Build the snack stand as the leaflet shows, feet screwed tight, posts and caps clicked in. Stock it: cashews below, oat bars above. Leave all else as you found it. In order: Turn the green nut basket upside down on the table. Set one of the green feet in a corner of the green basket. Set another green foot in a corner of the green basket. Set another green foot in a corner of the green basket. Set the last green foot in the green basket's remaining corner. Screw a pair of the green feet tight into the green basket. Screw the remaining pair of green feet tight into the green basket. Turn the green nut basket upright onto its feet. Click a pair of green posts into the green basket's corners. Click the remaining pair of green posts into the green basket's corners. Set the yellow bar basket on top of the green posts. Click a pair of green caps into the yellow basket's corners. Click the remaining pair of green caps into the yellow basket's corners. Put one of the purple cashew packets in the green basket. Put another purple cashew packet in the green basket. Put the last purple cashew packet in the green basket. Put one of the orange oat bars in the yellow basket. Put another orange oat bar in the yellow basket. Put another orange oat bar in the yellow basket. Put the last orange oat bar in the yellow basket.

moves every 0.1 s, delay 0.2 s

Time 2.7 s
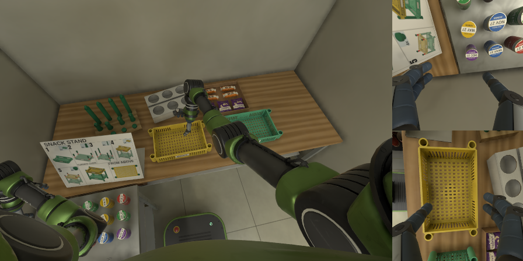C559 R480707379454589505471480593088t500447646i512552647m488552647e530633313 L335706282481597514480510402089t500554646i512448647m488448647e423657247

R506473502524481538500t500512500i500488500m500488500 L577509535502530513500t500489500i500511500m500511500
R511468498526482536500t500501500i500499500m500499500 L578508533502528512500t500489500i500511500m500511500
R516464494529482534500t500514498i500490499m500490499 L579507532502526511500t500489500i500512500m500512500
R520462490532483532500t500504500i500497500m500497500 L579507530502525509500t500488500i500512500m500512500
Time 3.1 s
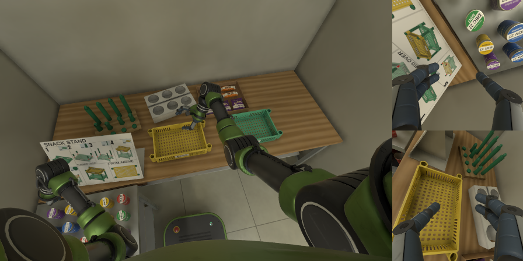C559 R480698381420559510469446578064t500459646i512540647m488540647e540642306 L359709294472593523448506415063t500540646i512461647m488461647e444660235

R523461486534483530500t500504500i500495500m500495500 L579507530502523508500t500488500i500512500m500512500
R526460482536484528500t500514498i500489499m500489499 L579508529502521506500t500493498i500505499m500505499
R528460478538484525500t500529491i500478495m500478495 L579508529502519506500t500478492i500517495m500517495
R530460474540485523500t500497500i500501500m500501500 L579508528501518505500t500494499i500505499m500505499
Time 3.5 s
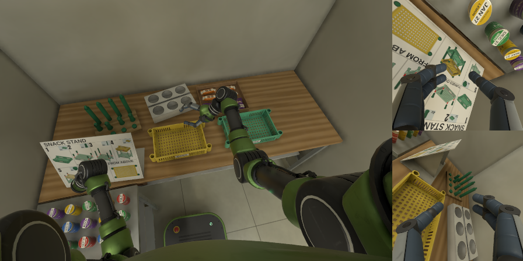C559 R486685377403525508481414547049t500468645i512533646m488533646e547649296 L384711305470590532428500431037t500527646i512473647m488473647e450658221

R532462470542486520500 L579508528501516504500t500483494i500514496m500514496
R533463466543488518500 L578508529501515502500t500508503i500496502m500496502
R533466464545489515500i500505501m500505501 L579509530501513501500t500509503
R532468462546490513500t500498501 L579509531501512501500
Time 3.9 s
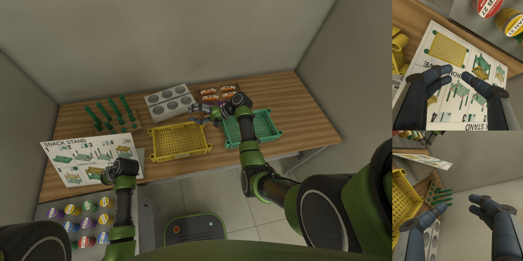C559 R496672369400500497500400503048t500467645i512532646m488532646e552654284 L409714315472588538416497446012t500513641i512484644m488484644e444658217

R531470460547491511500 L579509532501510501500
R530472459547493509500 L578509533501508500500
R529474459547495506500 L578509534501506499500
R527476459548496504500 L577509535501505499500
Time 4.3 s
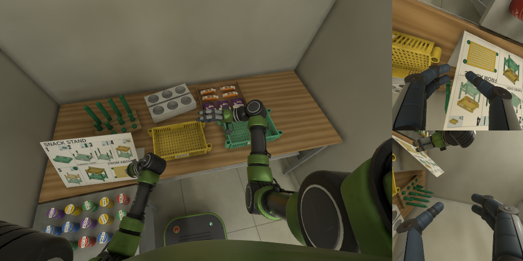C559 R506662357402491485515412454052t500465646i512534647m488534647e555658271 L434717325475587543410495456029t500524645i512478646m488478646e441659226

R525478460548497501500 L576509537502504498500
R523479462548499499500 L575509538
R520479465548501497500 L575508540502501498500
R518480467547502496500 L572508540502500498500
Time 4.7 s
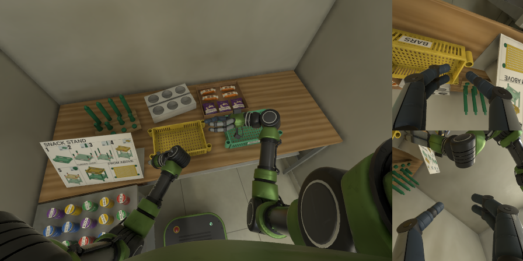C559 R515655344402499478519448417052t500465646i512534647m488534647e554659258 L458720337477586545408497460029t500524645i512478646m488478646e447659243

R514482473541503495500 L564507536
R511486479533503495500 L552505530501500498500
R506490487521502497500 L533503519501500498500
L517501509
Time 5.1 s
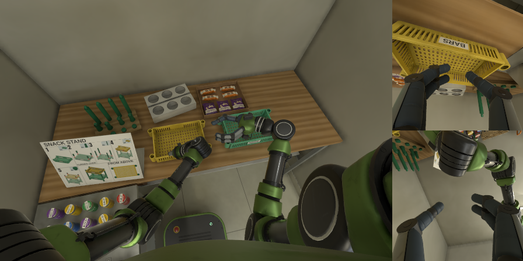C559 R520650335402513484515491402052t500465646i512534647m488534647e550659247 L479723350478586547408498460029t500524645i512478646m488478646e460654261

hold
R499499497 L500499500500500499500
hold
hold
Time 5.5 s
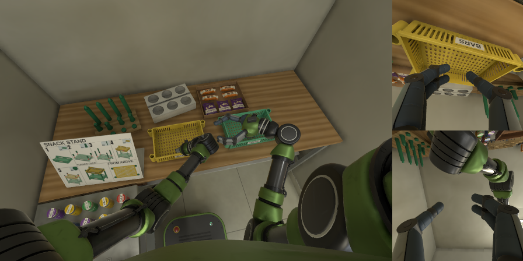C559 R521648334402515486514500401052t500465646i512534647m488534647e549659245 L484723352479586547408500460029t500524645i512478646m488478646e463653265

hold
hold
R499499498 L499499498
R498499497
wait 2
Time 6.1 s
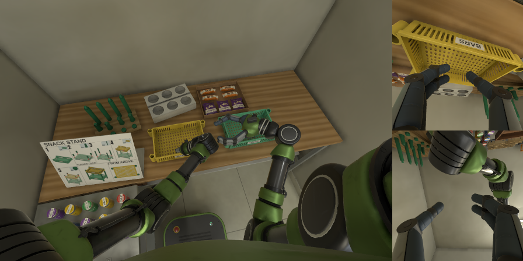C559 R521648334402515486514500401052t500465646i512534647m488534647e549659244 L484723352480586547408500460029t500524645i512478646m488478646e463653265

hold
hold
B501498500
B503493498
B505486496
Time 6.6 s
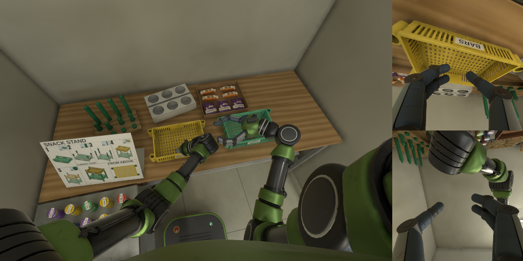C559 R521648333402515486514500401052t500465646i512534647m488534647e549659244 L484723352480586547408500460029t500524645i512478646m488478646e463653265

B508478494
B511470492
B513463490
B515457489
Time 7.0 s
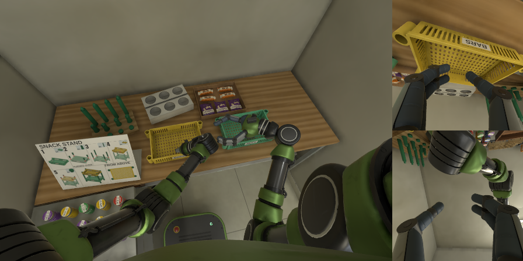C559 R521648334402516486514500401052t500465646i512534647m488534647e553659246 L484723353480586547408501460029t500524645i512478646m488478646e467653267

B518452487
B519448486
B520444485
B521440484
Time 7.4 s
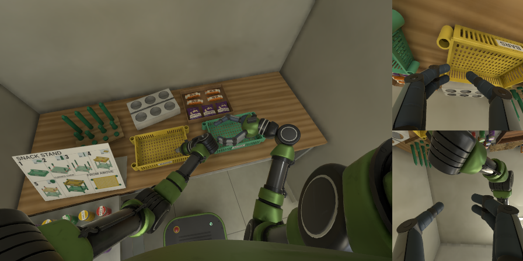C559 R521648333402515486514500401052t500465646i512534647m488534647e552659246 L484723353480586547408500460029t500524645i512478646m488478646e467653267

B523437483
B523436482
B523436482
B523437483
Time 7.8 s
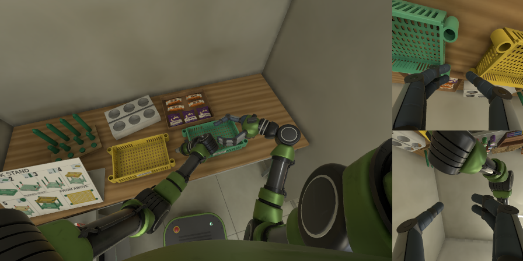C559 R521648333402515486514500401052t500465646i512534647m488534647e553659246 L484723352480586547408500460029t500524645i512478646m488478646e467653267

B522438484
B521440484
R498499498 B520443484
B519448486
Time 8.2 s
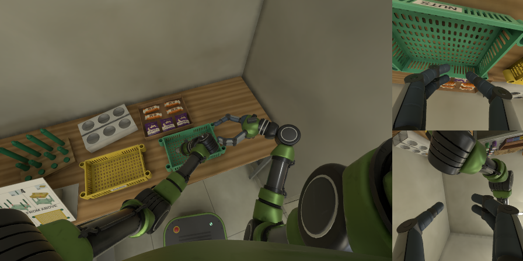C559 R521648333402515486514500401052t500465646i512534647m488534647e552659245 L483723352480586547408500460029t500524645i512478646m488478646e466653266

B517453487
B515458489
B513464490
B511472492
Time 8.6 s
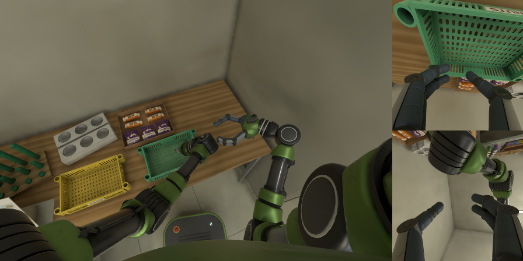C559 R520649333402515486514500401052t500465646i512534647m488534647e550659244 L483723352479586547408500460029t500524645i512478646m488478646e464653265

B508479494
B505486497
B502493499
hold
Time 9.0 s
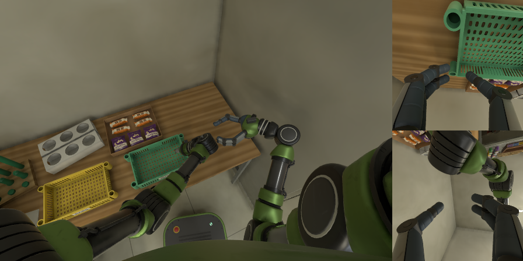C559 R520648333402515486514500401052t500465646i512534647m488534647e548659243 L483723352479586547408500460029t500524645i512478646m488478646e462653264

hold
hold
hold
hold
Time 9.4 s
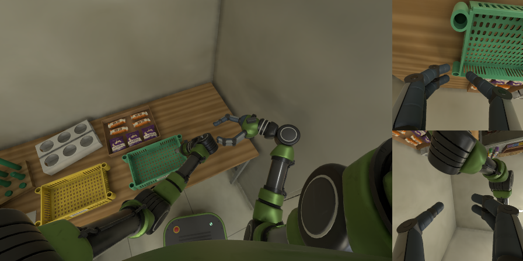C559 R521648333402515486514500401052t500465646i512534647m488534647e549659244 L483723352480586547408500460029t500524645i512478646m488478646e463653265

hold
hold
hold
hold
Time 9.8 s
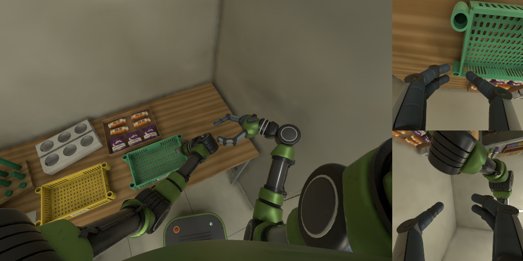C559 R521648333402515486514500401052t500465646i512534647m488534647e549659244 L483723352480586547408500460029t500524645i512478646m488478646e463653264

R498501498 L499501499
R499507499e500508501 L499507499e500507501
R500515499e500516501 L500515499e500516501
R500523499e500524501 L500523499e500524500
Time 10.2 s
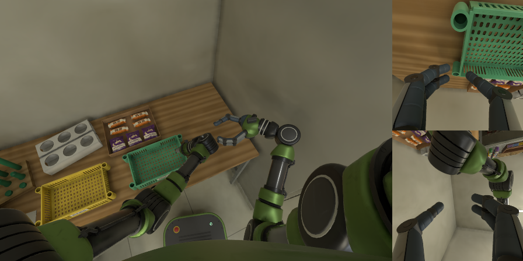C559 R521649333402515486514500401052t500465646i512534647m488534647e549660244 L484723352480586547408500460029t500524645i512478646m488478646e464653265

R500525499e500527501 L499525499e500527500
R499521499e500523501 L499521499e500523500
hold
hold
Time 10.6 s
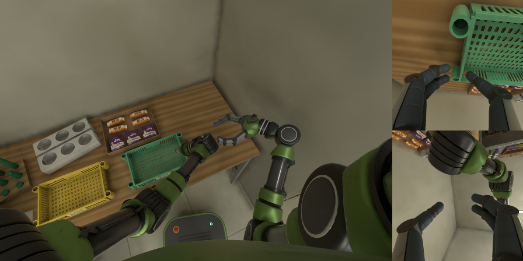C559 R521649333402515486514500401052t500465646i512534647m488534647e549660244 L484723352480586547408500460029t500524645i512478646m488478646e463654265

hold
hold
L494505502
L488510505500499500500
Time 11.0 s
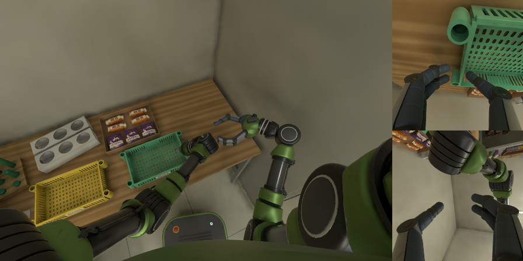C559 R521648333402515486514500401052t500465646i512534647m488534647e549659244 L484723352480586547408500460029t500524645i512478646m488478646e463653264

L483517510
L481522512500499500500
L485523512500499500500
L489520510t500497500i500503500m500503500
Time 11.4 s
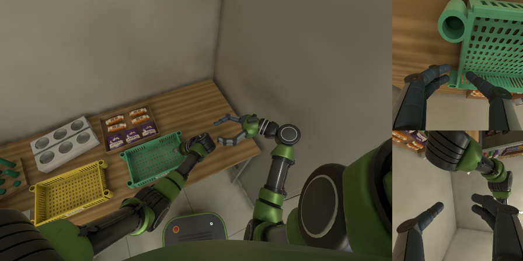C559 R521648333402515486514500401052t500465646i512534647m488534647e549659244 L479728355479586547409500459029t500524645i512478646m488478646e463652267

L494513506t500496500i500504500m500504500
Lt500496500i500504500m500504500
Lt500496500i500504500m500504500
Lt500496500i500504500m500504500
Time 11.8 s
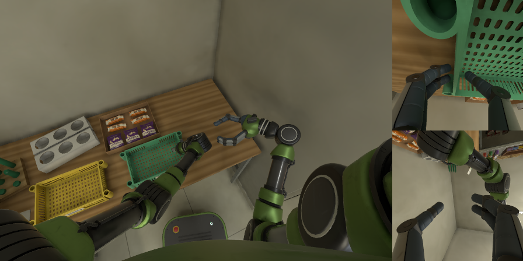C559 R521648333402515486514500401052t500465646i512534647m488534647e549659244 L477733358479586546409500459023t500521645i512481646m488481646e464650271

Lt500496500i500504500m500504500
Lt500496500i500504500m500504500
Lt500496500i500504500m500504500
Lt500496500i500504500m500504500
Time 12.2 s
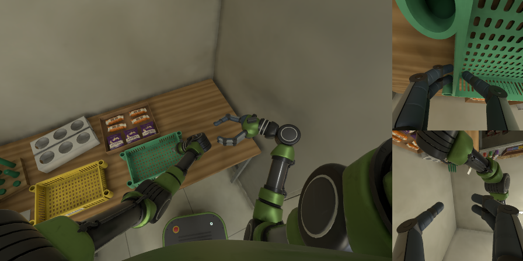C559 R521648333402515486514500401052t500465646i512534647m488534647e549659244 L477733358479586547409500459013t500516645i512485646m488485646e464650271

Lt500496500i500504500m500504500
Lt500496500i500504500m500504500
Lt500496500i500504500m500504500
Lt500496500i500505500m500505500
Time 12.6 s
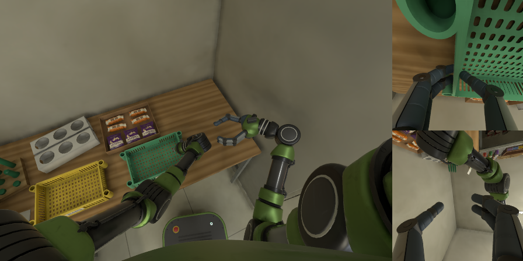C559 R521648333402515486514500401052t500465646i512534647m488534647e549659244 L477733358479586547409500459004t500511645i512490646m488490646e464650271

Lt500496500i500505500m500505500
Lt500493497i500505498m500505498
Lt500479487i500516491m500516491
Lt500467476i500526483m500526483
Lt500466474i500529482m500529482
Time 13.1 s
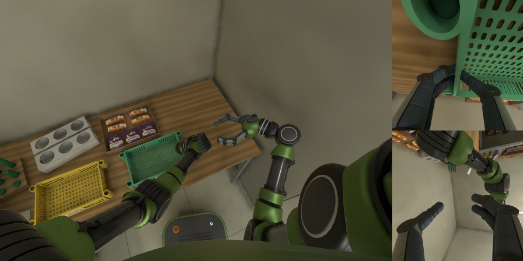C559 R521648333402515486514500401052t500465646i512534647m488534647e549659244 L477733358479586547409500459000t500508645i512493647m488493647e464650271

L500497499500500499500i500529482
L499487499502500495500
L497474498504500491500
L494457497507500485500
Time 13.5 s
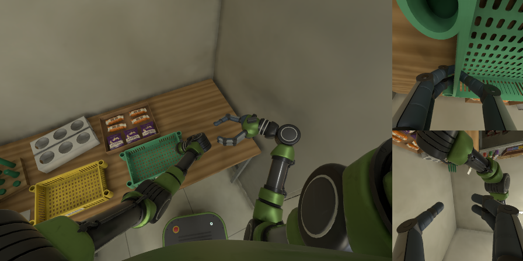C559 R521648333402515486514500401052t500465646i512534647m488534647e549659244 L477733358479586547409501459000t500506644i512493646m488493646e463651270

L492444496509501480500
L489435494511502476500
L487432493511502474500
L484432492512503473500
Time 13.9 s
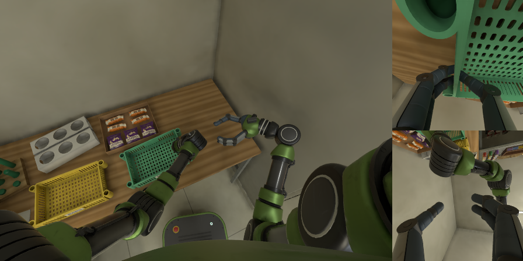C559 R521648333402515486514500401052t500465646i512534647m488534647e549659244 L476720357494585553410519460000t500506644i512493646m488493646e454656257

L481433492512503473500
L478435491512504473500
R498500498 L476436490512505472500
R487501497 L473438488511506471500
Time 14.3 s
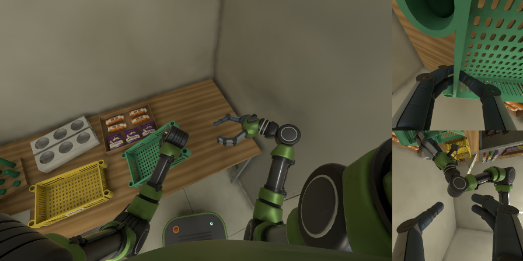C559 R521648333402515486514500401052t500465646i512534647m488534647e549659245 L471699356520575563420549467000t500506644i512493646m488493646e446659244

R473503495500499501500 L470440487511506471500
R455506492 L468444486510507470500
R440508490500498502500 L465450486510507469500
R431510488500498502500 L464457485509508469500
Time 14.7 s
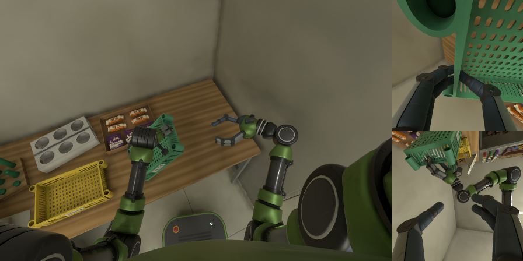C559 R516649333402515485515500401052t500465646i512534647m488534647e549659242 L463679352546556569438576479000t500506644i512493646m488493646e443660234

R427510488500498503500 L463464485508508469500
R426510488500499503500 L467471486507508472500
R428510488500499503500 L472479488506507477500
R437509489 L482487492504504485500
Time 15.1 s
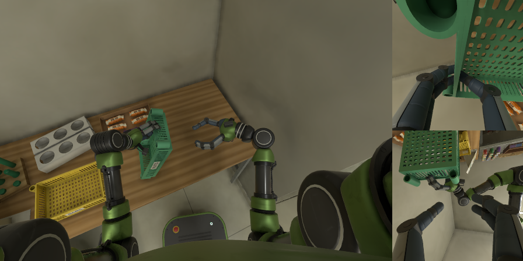C559 R495652330402512483517500401052t500465646i512534647m488534647e553658236 L453665348566530568467594491000t500506644i512493646m488493646e444660233

R449507490500499502500
R468504493 L497497497501501497500
R484502496 Lt500468477m500529482
hold
